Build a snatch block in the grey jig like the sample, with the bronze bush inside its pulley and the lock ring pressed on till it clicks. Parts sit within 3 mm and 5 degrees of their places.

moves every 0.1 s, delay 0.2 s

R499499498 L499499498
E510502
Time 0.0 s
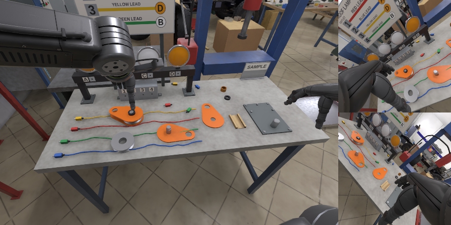C544 R596576329500600500470500595081t513490603i518589604m503590605r489590602l476588586e625566245 L473568338500600500530500405081t513510603i518411604m503410605r489410602l476412586e420505272 E483545

E533508
E558513
R499499499 E569516
E558513
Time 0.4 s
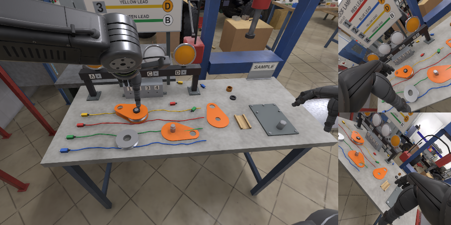C545 R599576326500600500473500596081t513490603i518589604m503590605r489590602l476588586e626566240 L477568339500600500527500404081t513510603i518411604m503410605r489410602l476412586e422505275 E485545

L499500499
hold
hold
hold
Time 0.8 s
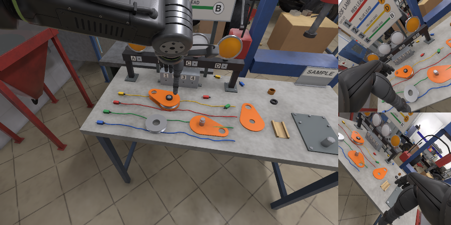C548 R621575299500600500499500600081t513490603i518589604m503590605r489590602l476588586e624565209 L506567343500600500501500400081t513510603i518411604m503410605r489410602l476412586e436504294 E499548

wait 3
Lm500501500
Li498500500m500516499r500509501l500502501
Li497500500m500537488r500536496l502520506
Li496500500m501547468r502553473l505545497
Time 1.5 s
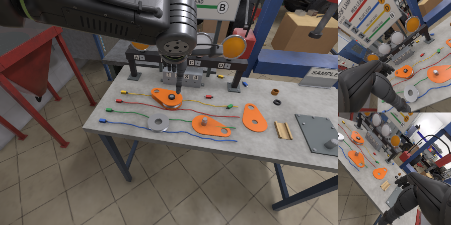C548 R621575298500600500500500600081t513490603i518589604m503590605r489590602l476588586e624565208 L507567343500600500500500400081t513510603i518411604m503412605r489410602l476412586e437504295 E500549

Li497500500m502535463r502543457l506551473
Lm501515474r502519463l503531461
Ll502510471
Lm500501495l500500487
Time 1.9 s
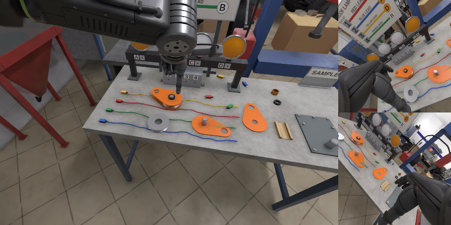C548 R621575298500600500500500600081t513490603i518589604m503590605r489590602l476588586e624565208 L507567343500600500500500400061t513510603i513411604m505462571r491466569l482465573e437504295 E500549

Lm500500496r500500496l501500495
Rm500499500 Lr500499497
Ri498500500m500484499r500491501l500498501
Ri496500500m500463488r500464495l502480506 Lr500500499
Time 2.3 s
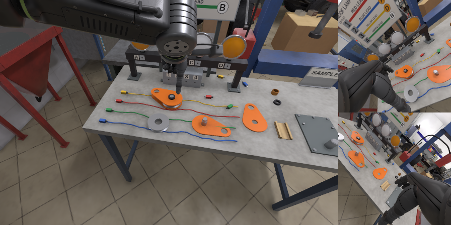C548 R621575298500600500500500600081t513490603i518589604m503590605r489590602l476588586e624565208 L507567343500600500500500400060t513511603i513412604m505464563r491467557l482468551e437504295 E500549

Ri496500500m501453468r502447473l505455497
Ri497500500m502465463r502458456l506449473
Rm501485474l503469461
Rl502491469
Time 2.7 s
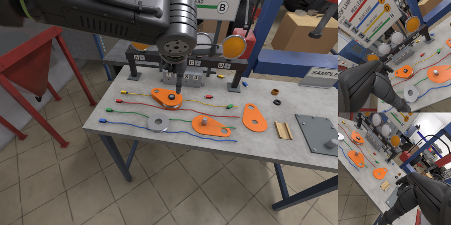C548 R621575298500600500500500600064t513490603i514589604m504544584r490542586l479553589e624565208 L507567343500600500500500400061t513511603i513412604m505463563r492466556l482467550e437504295 E500549

Rm500499495l500500489
Rm500500496r500500496l501500496
R499500499r500500498
R499502501501500501500r500500498
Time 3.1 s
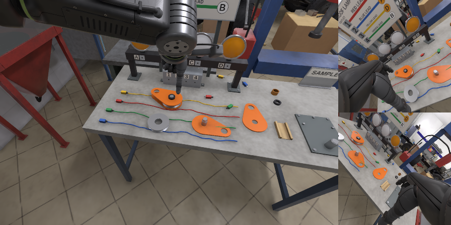C548 R621575298500600500500500600060t513489603i513589604m505536565r491534559l482533553e624565208 L507567343500600500500500400061t513511603i513412604m505463563r492466556l482467550e437504295 E500549

R498506504501499502500r500500498l500500499e500506504
R496510509502498504500e500511507
R494516514502497505500r500500499e500515511 L499499499
R492521520503496506500e500519515
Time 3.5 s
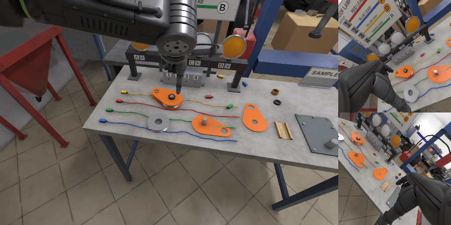C548 R621576299498600500499500600061t513489603i513589604m505537563r491533556l482533550e624565208 L507567343500600500500500400061t513511603i513412604m505463563r492466556l482467550e437504295 E500549

R489526525504494507500e499522519
R484530530504493508500e499525523
R479532535505491509500e498526527
R473534539505490508500e497527532
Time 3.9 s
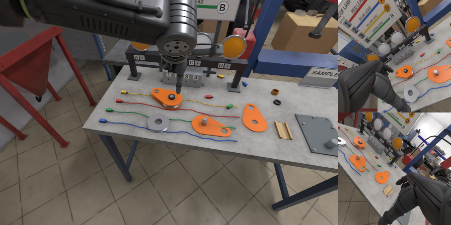C548 R618583305491600503494496600061t513489603i513589604m505537563r491533556l482533550e624571213 L507567343500600500500500400061t513511603i513412604m505463563r492466556l482467550e437504295 E500549

R468534543505489507500e497525536
R462533546505488506500e496523540
R457532548505487504500e495520543
R454530547506486502500e494516545
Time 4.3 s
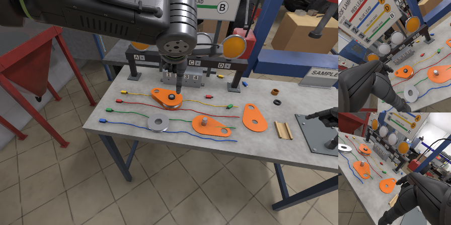C548 R610595318482598506484491598061t513489603i513589604m505537563r491533556l482533550e624579222 L507566343500600500500500400061t513511603i513412604m505463563r492466556l482467550e437504295 E500549

R453527545506485500500e494512545
R453524542506485498500e494508544
R455521539506486496500e494504543
R459518535506487495500e494499541
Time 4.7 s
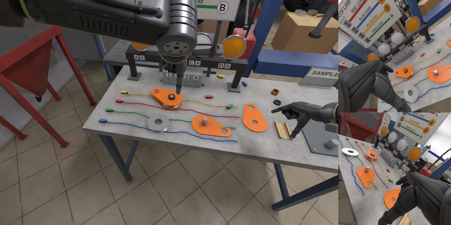C548 R596605334478597507469486594061t513489603i513589604m505537563r491533556l482533550e622584236 L507567343500600500500500400061t513511603i513412604m505463563r492466556l482467550e437504295 E500549

R464516531505488494500e495496537
R469514526505489493500e495494533
R475512521504490493500e496492528
R480509517504492493500e497492523
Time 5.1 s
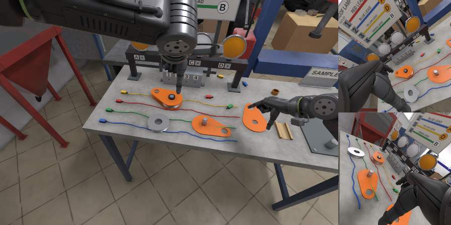C548 R583611345483598508454484587061t513489603i513589604m505537563r491533556l482533550e621584249 L507567342500600500500500400061t513511603i513412604m505463563r492466556l482467550e437504295 E500549

R486506513504494494500e498492519
R490504509503495495500e498494514
R494502505e498497509
R496501502e498499505
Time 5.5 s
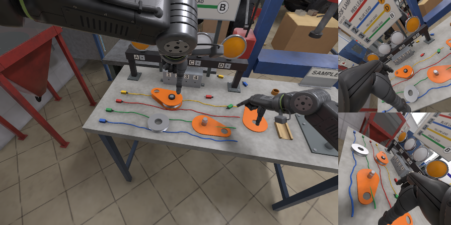C548 R577614351490599511445485582061t513489603i513589604m505537563r491533556l482533550e620581257 L507566342500600500500500400061t513511603i513412604m505463563r492466556l482467550e437504295 E500549

hold
hold
hold
hold
hold
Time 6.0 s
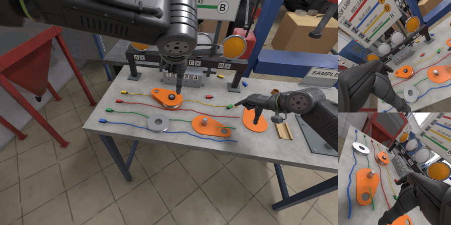C548 R576615352491599512443485581061t513489603i513589604m505537563r491533556l482533550e619581259 L507567342500600500500500400061t513511603i513412604m505463563r492466556l482467550e437504295 E500549

R499498498
R498498498
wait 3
R498501499t500505501i500495501 L502506500500500498500t500495501i500506501
R497504499t500509500i500490499 L506515503500500495500t500491500i499511497
R496509499t500511495i500487493 L513529506500500491500t500489495i500512492
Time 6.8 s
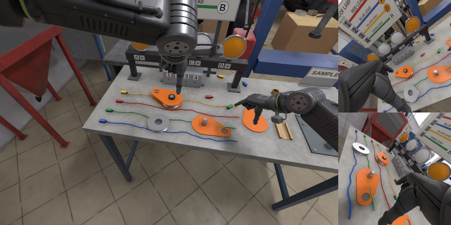C548 R576615352491599512443485581060t513490603i513589604m505537563r491533556l482533550e619581259 L507567342500600500500500400060t513510603i513412604m505463563r492466556l482467550e437504295 E500549

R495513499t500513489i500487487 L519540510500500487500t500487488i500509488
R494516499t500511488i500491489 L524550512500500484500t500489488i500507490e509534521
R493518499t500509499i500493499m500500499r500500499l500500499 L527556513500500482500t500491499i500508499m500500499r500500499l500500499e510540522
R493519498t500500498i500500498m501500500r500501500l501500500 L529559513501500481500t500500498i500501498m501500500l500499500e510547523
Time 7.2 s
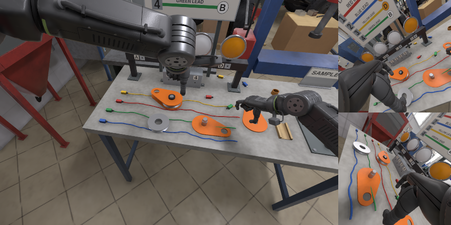C548 R575618352491599512443485581036t513505597i513571595m505537563r491533556l482533550e619582259 L512576345510600500501500400037t513495596i513428596m505463563r492466556l482467550e438509298 E500549

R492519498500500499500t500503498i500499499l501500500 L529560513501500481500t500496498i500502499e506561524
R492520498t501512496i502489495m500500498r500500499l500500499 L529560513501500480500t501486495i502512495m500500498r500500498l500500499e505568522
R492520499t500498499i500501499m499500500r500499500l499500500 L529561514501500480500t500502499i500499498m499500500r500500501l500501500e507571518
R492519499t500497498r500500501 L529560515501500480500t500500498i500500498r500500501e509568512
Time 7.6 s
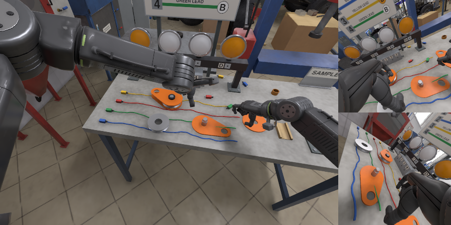C548 R573624352491599512443485581029t513511593i513567592m506537562r492534555l483533550e617584259 L522595350529596500500500400028t513489593i513433593m506463562r492466555l482467550e441522306 E500549

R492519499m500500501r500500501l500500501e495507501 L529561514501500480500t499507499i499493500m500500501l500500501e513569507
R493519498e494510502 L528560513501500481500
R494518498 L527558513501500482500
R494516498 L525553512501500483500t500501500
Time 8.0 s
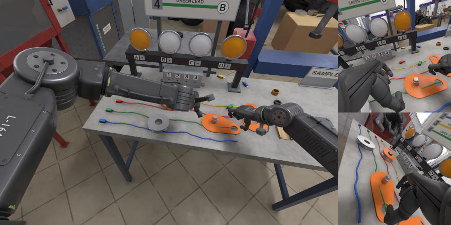C548 R571631352492599512443486581030t513510591i513568592m505537562r492534556l482533550e616587259 L533614355548587500500500400027t513488591i513433591m505463562r492466556l482467550e444544310 E500549

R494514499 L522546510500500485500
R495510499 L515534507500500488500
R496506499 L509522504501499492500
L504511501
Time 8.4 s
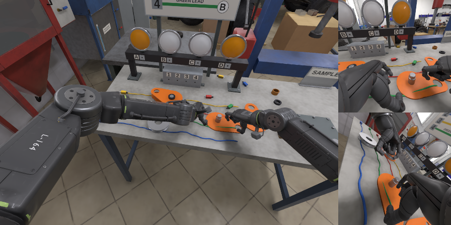C548 R569636352492599512443486581030t513510591i513569592m505537562r492534556l482533550e614590259 L541630359563578499499499400030t513490591i513432591m505463562r492466556l482467550e449565309 E500549

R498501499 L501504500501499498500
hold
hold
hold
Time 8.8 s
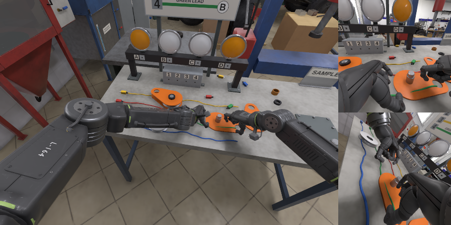C548 R569638352492599512443486581030t513510591i513569592m505537562r492534556l482533550e613591260 L543634360567574500500500400030t513490591i513432591m505463562r492466556l482467550e451573307 E500549

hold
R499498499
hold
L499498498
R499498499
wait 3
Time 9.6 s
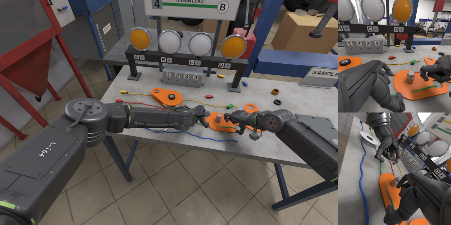C548 R569638352492599512443486581030t513510591i513569592m505537562r492534556l482533550e613591260 L543634360567574500500500400030t513490591i513432591m505463562r492466556l482467550e451573307 E500549

R499492499 L499494499
R499485499 L499489499e499491502
R499474499 L498481499e499484505
R499469498 L499476498
R499470498 L499476498
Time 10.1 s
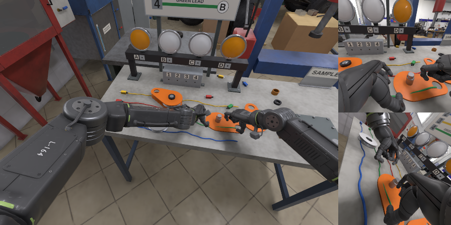C548 R569635352492599512443486581030t513510591i513569592m505537562r492534556l482533550e614590260 L543632360567574500500500400030t513490591i513432591m505463562r492466556l482467550e451572307 E500549

R499476498 L499481498
R499485499
L499494499
hold
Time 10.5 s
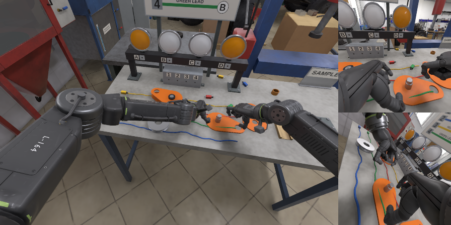C548 R569626352492599512443486581030t513510591i513569592m505537562r492534556l482533550e616587260 L543626360567574500500500400030t513490591i513432591m505463562r492466556l482467550e449567309 E500549

hold
hold
R499499499
hold
hold
R499500499
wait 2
B502496495
R499499499 B507486481
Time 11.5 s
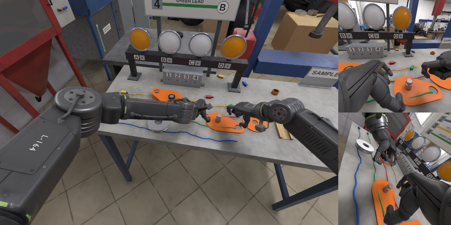C548 R569626352492599512443486581030t513510591i513569592m505537562r492534556l482533550e616586260 L543625360567574500500500400030t513490591i513432591m505463562r492466556l482467550e449566309 E500549

B514472463
B519462450
B520459446
B517464453
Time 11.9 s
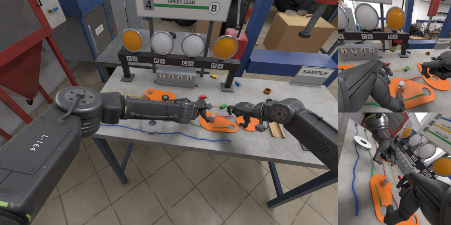C548 R570625352493599512443486581030t513510591i513569592m505537562r492534556l482533550e619587262 L545624361568574500500500400030t513490591i513432591m505463562r492466556l482467550e452566310 E500549

B512476468
R493495495501500499500
hold
R493497498
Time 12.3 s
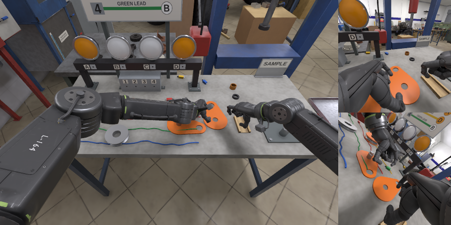C548 R567626351491599511443485581030t513510591i513569592m505537562r492534556l482533550e613586259 L542626359566575500500500400030t513490591i513432591m505463562r492466556l482467550e446565307 E500549

hold
hold
hold
hold
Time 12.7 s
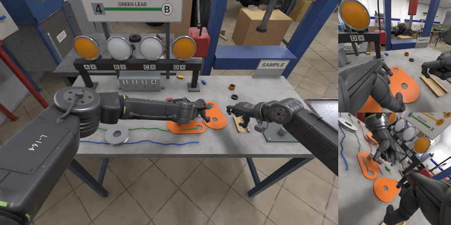C548 R569625352492599512443486581030t513510591i513569592m505537562r492534556l482533550e617586261 L544625360567574500500500400030t513490591i513432591m505463562r492466556l482467550e451566309 E500549

hold
hold
hold
hold
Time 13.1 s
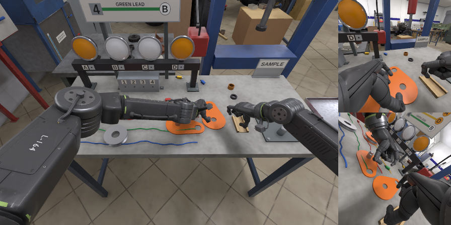C548 R568626352492599512443485581030t513510591i513569592m505537562r492534556l482533550e615586260 L543625360567574500500500400030t513490591i513432591m505463562r492466556l482467550e448566309 E500549

R494502501500499500500 L493501499500499500500
R485505502500497500500 L484504499500497500500
R471510505500494500500 L470508500500494500500
R460514508500492500500 L459511500500492500500
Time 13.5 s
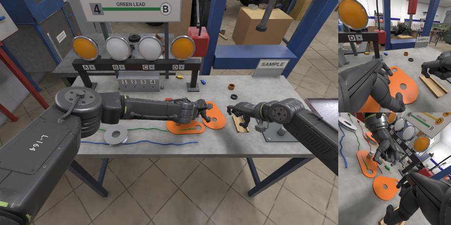C548 R568626352492599512443485581030t513510591i513569592m505537562r492534556l482533550e615587260 L543625360567574500500500400030t513490591i513432591m505463562r492466556l482467550e449566309 E500549

R452518511500490500500 L450514501500490500500e463512493
R448520512501489500500 L446516501500489500500e461512491
R448520511501489500500 L447516500500489500500e463511490
R452518509501490500500 L452515500500490500500e467511489
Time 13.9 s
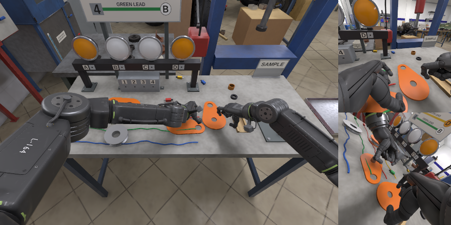C548 R558630355491599511437486576030t513510591i513569592m505537562r492534556l482533550e610591266 L532628361566575506508500400030t513490591i513432591m505463562r492466556l482467550e440569308 E500549

R463514507500492500500 L462511500500492500500e475508491
R474509505500494500500 L473508499500494500500e483506493
R485505502 L485504499
hold
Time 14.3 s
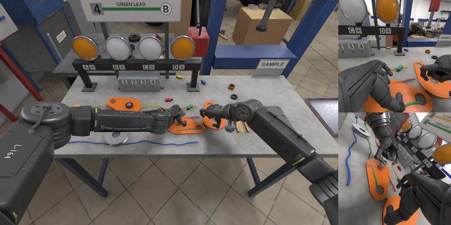C548 R543636358489599510429485568030t513510591i513569592m505537562r492534556l482533550e600597273 L517633361565574513520500402030t513490591i513432591m505463562r492466556l482467550e429573304 E500549

hold
R499499499501500500500
hold
L499499499
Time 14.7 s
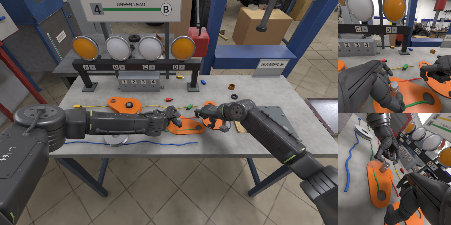C548 R539638359489599510427486566030t513510591i513569592m505537562r492534556l482533550e597598275 L513635361565574515523500403030t513490591i513432591m505463562r492466556l482467550e426574303 E500549

R500504499 L499503499
R500511499 L499511499
R500519499 L500519499
R500524499 L500525500
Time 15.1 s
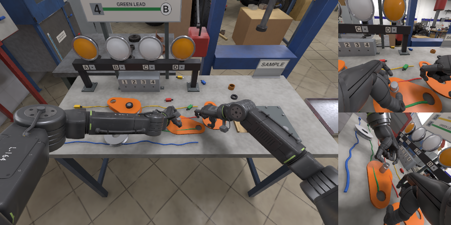C548 R539638359489599510427485566030t513510591i513569592m505537562r492534556l482533550e597598275 L513635361565575515523500403030t513490591i513432591m505463562r492466556l482467550e426574303 E500549

R500522499 L500523500t501496499i501505500
R498515499 L500515500
R497507500 Lt501495500i501505500
R496502500 L501502499t500496500i500505500
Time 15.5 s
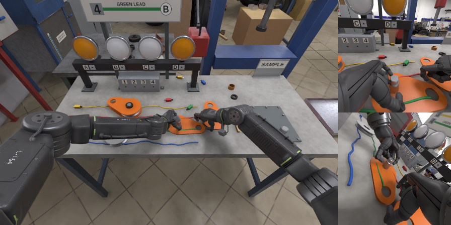C548 R539645359489599510427485566030t513510591i513569592m505537562r492534556l482533550e596600274 L513642362565575515523500403028t513489591i513433591m505463561r492466556l482467550e428579302 E500549

R496501500 Li500505500
R496501500 Lt500498500i500505500
R496501500 Li500505500
R496501500 Lt501498500i501505500
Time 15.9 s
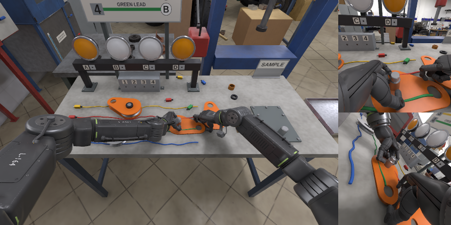C548 R538647359489599510427485566030t513510591i513569592m505537562r492534556l482533550e595600275 L513644362565574515523500403020t513484590i514440591m505463561r492466556l482467550e429580301 E500549

R495501500 Lt501496500i500499500
R493501501 Lt501496500i500499500
R490501501 Lt500496500
R489501502 Lt500496500
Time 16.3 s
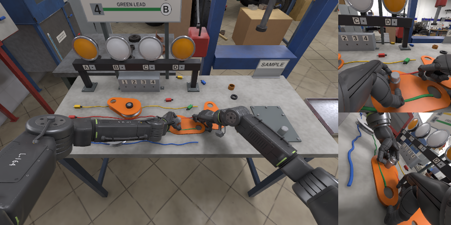C548 R538647360489599510427485566031t512509591i513569592m505537562r492534556l482533550e594601276 L513644362565574515523500403015t514481590i514443592m505464561r492466556l482467550e429580302 E500549

R489501501t502503500
Rt504504500 Lt500497500
R493499500t505505499 L502497498t500500499i501504499r500500499
R494494500 L503493498t500495497i501510496m500501499r500500498l500500498e502493504
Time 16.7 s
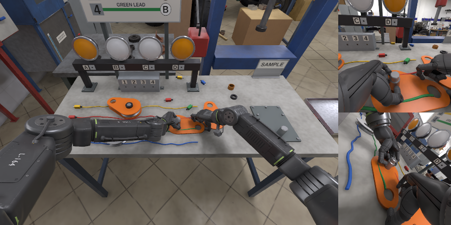C548 R536646360490599510426486566033t510507591i513569592m505537562r492534556l482533550e592601277 L512644362565575515523500403012t514477591i514441592m505463561r492466556l482467550e428580302 E500549

R494485500t507506499 L503483498t501490495i503515493m500500498r500500497l501500498e499486506
R494471500t507506498 L503469498t501489495m500500498e496478508
R495457499t507507497 L503457497t502488495i503515493m500500498r500500498l501499498e493472508
R496448498 L504450495m500500498r500500498e493468508
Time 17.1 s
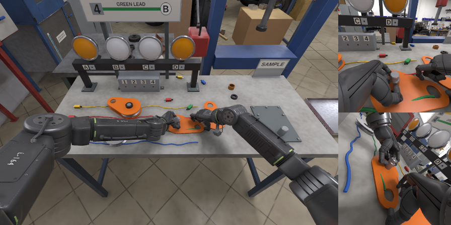C548 R535646360490599510426486566033t510507592i513569592m505537562r492534556l482533550e593600276 L512642362565575515523500403010t514476590i514442592m505463560r492466554l482467549e428578301 E500549

R496450498t506507496 L505452495m500500498r500500498l500500498e495471507
R496458499 L505460497m500500498r500500498l500500498e497474506
R496470499t506507495 L505472497e500481505
Rt505506495 Lm500500498r500500498l500500498
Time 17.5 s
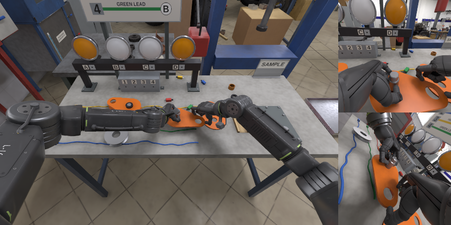C548 R535633360490599510426485566031t512509592i513569592m505537562r492534556l482533550e596597277 L512629362565574516523500403010t514475589i515442592m505462556r492466552l482466547e424570303 E500549

hold
hold
Rt504504496 Lr500499498l500499499
Rt504503496
